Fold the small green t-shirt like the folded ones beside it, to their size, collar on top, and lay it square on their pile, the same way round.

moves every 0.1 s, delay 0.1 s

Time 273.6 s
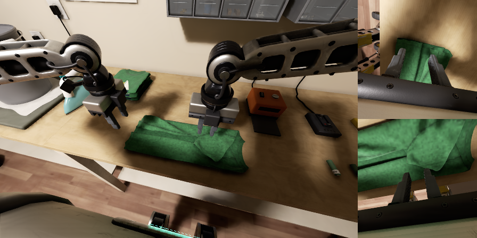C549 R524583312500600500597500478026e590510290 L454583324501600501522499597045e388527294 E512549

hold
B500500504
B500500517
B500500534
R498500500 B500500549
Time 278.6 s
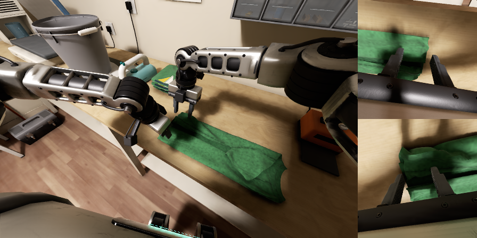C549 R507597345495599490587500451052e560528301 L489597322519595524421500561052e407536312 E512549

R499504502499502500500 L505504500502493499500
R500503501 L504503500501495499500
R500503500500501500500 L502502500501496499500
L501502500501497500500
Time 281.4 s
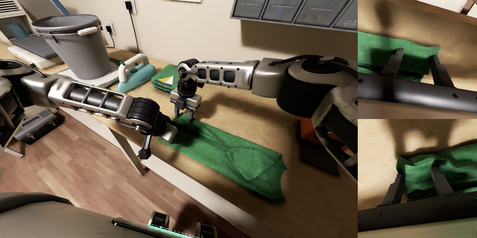C549 R508606345493599490585500448052e560533301 L492606322518594529415500552052e412541315 E512549

R500504500 L500502501
R500504499
hold
R500503500 L500502501
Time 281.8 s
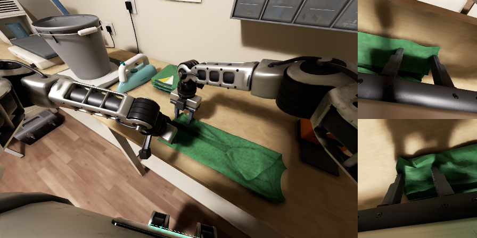C549 R508607345493599490585501448052e560534301 L492606322518594529415500552052e412541315 E512549

hold
R500503499
R500504499
L501502501
hold
R500504499499500500495 L500502500500500500495
L500503500
R500504499500500500497 L501503500499500500497
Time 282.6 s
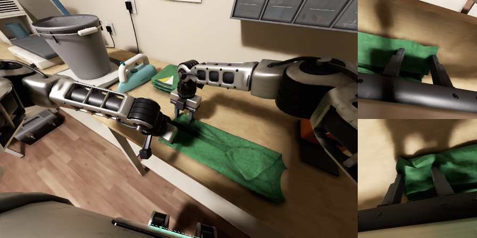C549 R508607345494599490585500448047e560534301 L493606322518594530415500552047e412541315 E512549

R501504499
R501504499500500501497 L501502499500500500497
R502504498 L502503499
L502503499
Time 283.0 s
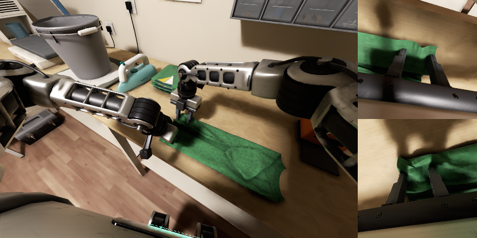C549 R508607345494599490585500448042e560534301 L493606322518594530415500552041e413541315 E512549

R502503499499500500500
R502504498499500500495 L502503499499500500494
R502504498
L502503499
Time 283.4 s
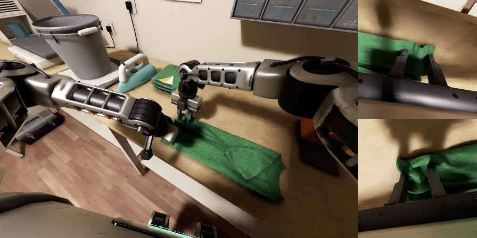C549 R509607345493599490585501448036e561534301 L494606322518594530415500552035e414541316 E512549

R502504498 L502503498
R503504498500500500494 L502503498499500500495
L502503499
R502504499 L502503499
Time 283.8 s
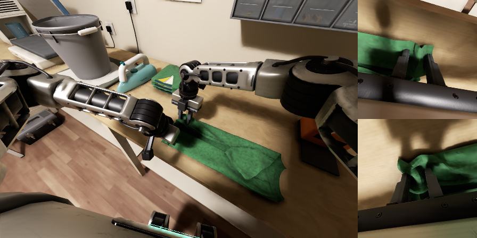C549 R509607344493599490586501448030e562533301 L494606321517594529415500552030e414542316 E512549

R502504498
R503504498499500500495 L502503499500500500494
L502503499
R502505499 L502503499
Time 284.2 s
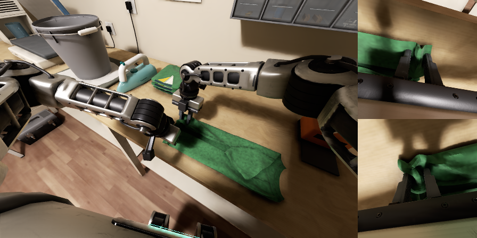C549 R510607344493599490586501448025e563533301 L495606321517594530415499552024e415542316 E512549

R503504499
R503504498500500500494 L502504499499500500495
R503505498 L502504498
L501504498499500500497
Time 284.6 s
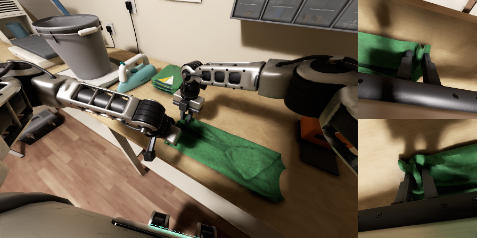C549 R510607344493599490586501448020e564533301 L496606321517594530415499552020e416542317 E512549

R503504499499500499500 L502504499
R503504498499500499495 L502504499499500500496
L502503498
R502505499 L502504498
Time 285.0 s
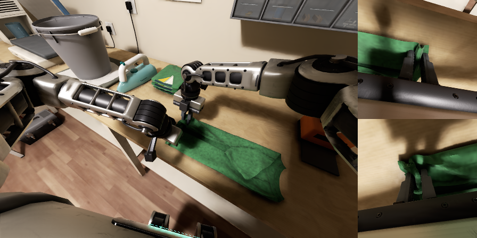C549 R511607343493599490586500448015e564533301 L496606320517594530415499552014e416542317 E512549

R503505498
R503504498499500500492 L502504499499500500493
R503504498499500500492 L502504498499500500493
R503505498 L502503498
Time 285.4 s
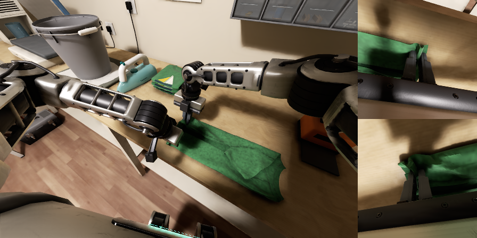C549 R511607343493599490586501448007e565533301 L497606320517594530415499552007e417542317 E512549

hold
R503505498 L502504499
hold
hold
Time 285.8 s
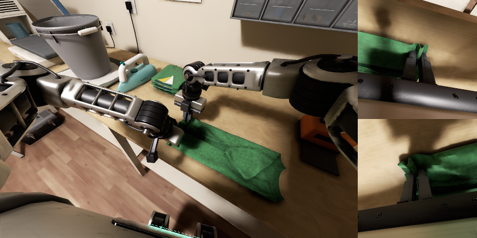C549 R512607342493599490586501448007e566533301 L497606320517594530415499552007e418543317 E512549

hold
R502504499
L501503499
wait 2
R502500500500500499500 L500500499
R502496500 L500496499499499499500
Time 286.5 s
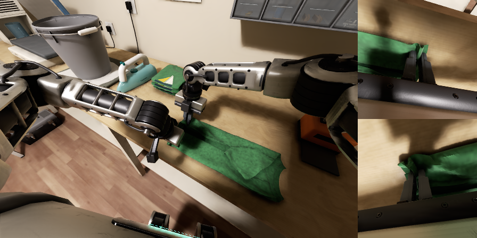C549 R512607342493599490586500448007e566532300 L498606319517594529415500552007e418543317 E512549

R501491499499500499500 L501491499
R500487499 L501487499499500500500
R501484499499500500500 L502484499499500501500
R503482499499500501500 L503482499499500501500
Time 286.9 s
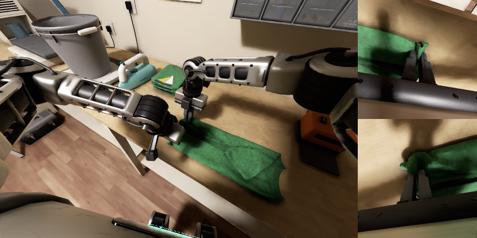C549 R512602342494599488586499448007e566531300 L498601319518594528414501551007e418541317 E512549

R505480498498500501500 L504480498498500501500
R506478496498500501500 L506478497
R508478495499500501500 L508478495498500501500
R510479495499500501500 L510479494
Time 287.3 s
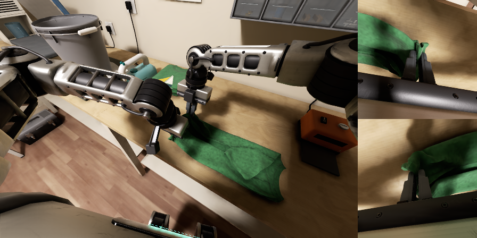C549 R515593340493599486586499449007e570526300 L500592318516595526414501551007e420537319 E512549

R511480494498500501500 L511480494499500501500e516486506
R512481493498500501500 L512481493499500501500
R513482492 L514482492498500501500
R515483490498500501500 L515483491
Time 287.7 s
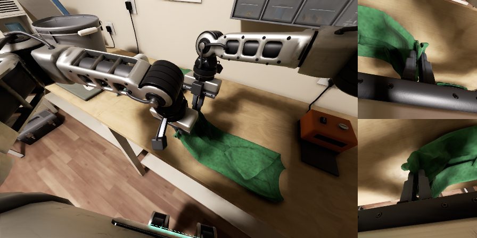C549 R520585338491598484586500448007e576521298 L505584314515596524414500551007e426531321 E512549

R516484490 L517484490499500501500
R517485490 L518485490499500501500
R519486489499500500500 L519486490
R520487488498500501500 L519487489499500500500
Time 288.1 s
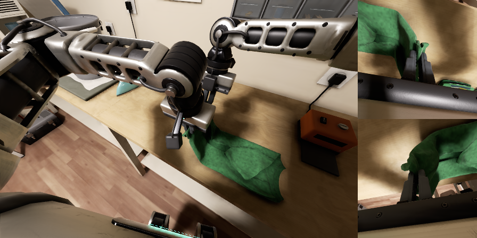C549 R527578333490598483586500448007e584517295 L512577310514596522414500551007e436527324 E512549

R520488488 L520489488
R521490488 L521490487499500500500
R521492487499500500500 L522492487
R521492487 L522493488499500501500
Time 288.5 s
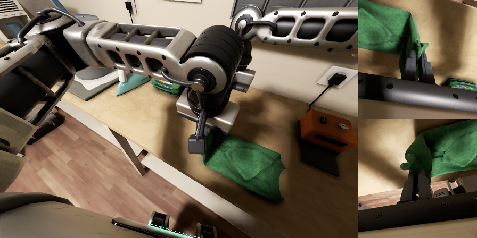C549 R537572327489598481586500448007e596514288 L522572304513597521414501551007e450523324 E512549

R520494488 L520494489
R518496489 L518496489
R515498491 L515497491
R513498493 L512498493
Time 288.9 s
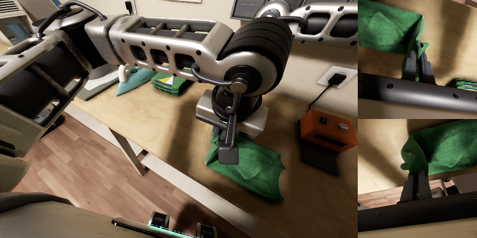C549 R545570322489598481586500448007e603513283 L530570299512597520414500551007e461522323 E512549

R510499495 L510499495
R507499496 L507500496
L504500498
hold
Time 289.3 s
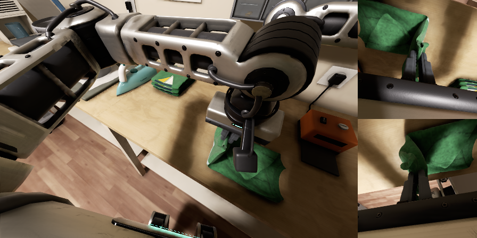C549 R548570320489598481586500448007e605513280 L533569298512597520414500551007e464521323 E512549

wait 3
L499500500
R499500501 B500500498
L499500500 B500500496
R498500501 L499500501500499500500 B500500493
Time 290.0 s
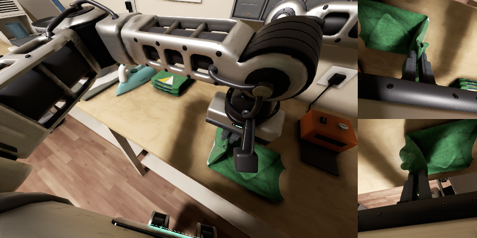C549 R548570320489598481586499448007e605513280 L533569298513597520414500551007e464521322 E512549

R497500501500499500500 L498500501 B500500491
R496500502500498500500 L496500501500499500500 B500500490
R494500503500498500500 L495500502500498500500 B500500488
R493500504500498500500 L495500503500498500500 B500500486
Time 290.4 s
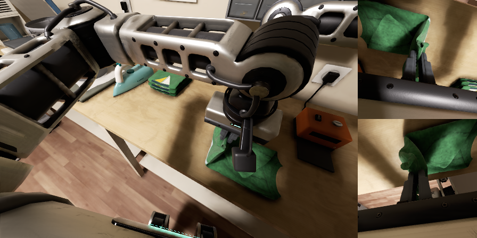C549 R547570321490598481586499450007e604513281 L532569298512597521414500550007e463521323 E512549

R492500504500498500500 L494500503500498500500 B500500484
R491500504500497500500 L493500502500497500500 B500500483
R489500504500497500500 L492500503500497500500 B500500481
R488500505500497500500 L491500504500496500500 B500500480
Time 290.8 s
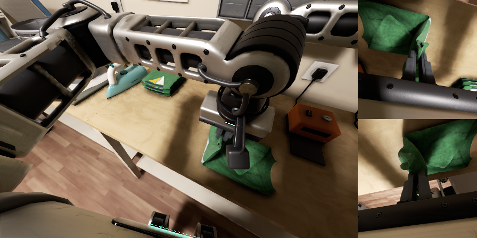C549 R543570323490598480588499453007e601513284 L530569299512597521412500547007e461521323 E512549

R487500505500496500500 L490500503500496500500 B500500479
R487500505500496500500 L489500503500496500500 B500500478
R486500505500496500500 L489500504500496500500 B500500478
R485500506500496501500 L489500504500496500500 B500500477
